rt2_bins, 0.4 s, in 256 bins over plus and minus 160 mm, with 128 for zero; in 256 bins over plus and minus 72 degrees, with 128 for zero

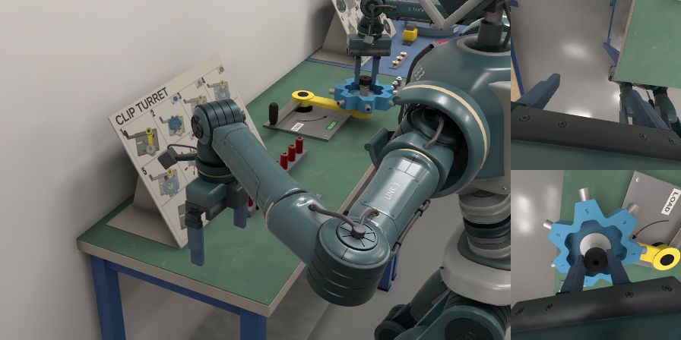R 422 -450 137, 0 0 -100, 84 55 0, 34. L 301 418 181, 1 0 -100, 0 -100 0, 110. Base. Camera -195 1113 798, 46 -74 -50, -85 -53 1

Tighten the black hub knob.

0 127 128 128 128 128 39 188 128 128 128 128 128 128 0 128 128 128
